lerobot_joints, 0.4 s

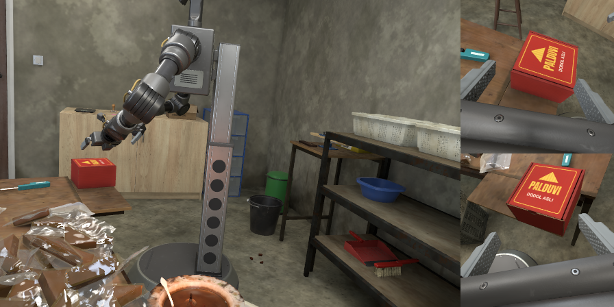R joints 9 44 -52 122 -26 -26 38, 361 -93 192, 36 73 -59, 90 -44 0, 110. L joints 18 58 -71 119 3 -16 41, 404 180 204, 54 -67 -50, -78 -63 0, 110. Torso joints 807. Base. Camera -56 1688 522, -7 -98 -19, -99 5 10
{"right_j1.pos": 9.2, "right_j2.pos": 44.0, "right_j3.pos": -51.8, "right_j4.pos": 121.6, "right_j5.pos": -26.2, "right_j6.pos": -26.3, "right_j7.pos": 37.6, "right_grip.pos": 100, "left_j1.pos": 18.3, "left_j2.pos": 58.4, "left_j3.pos": -71.3, "left_j4.pos": 119.4, "left_j5.pos": 2.9, "left_j6.pos": -15.8, "left_j7.pos": 41.4, "left_grip.pos": 100, "t1.pos": 807.2, "forward.pos": 0.0, "left.pos": 0.0, "turn_left.pos": 0.0}

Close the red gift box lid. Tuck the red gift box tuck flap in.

{"done": true}
